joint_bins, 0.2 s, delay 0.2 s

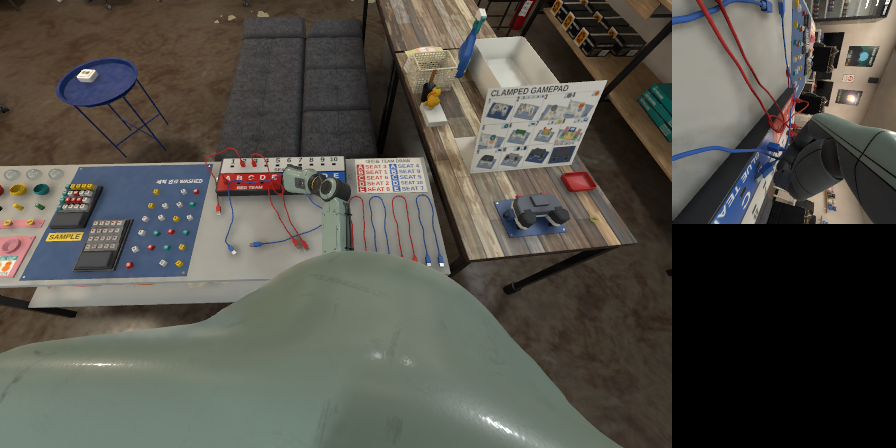R joints -15 10 88 48 -54 -123, 657 277 83, 80 20 -57, -25 97 0, 0, tips 20 48 147, 22 66 149, 8 53 86, -13 49 77. Torso joints 630. Base. Camera 93 15 861, 45 11 -88, 23 -97 0

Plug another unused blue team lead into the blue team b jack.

128 127 126 130 130 125 1 128 128 128 128 128 128 128 128 128 128 128 128 128 128 128 128
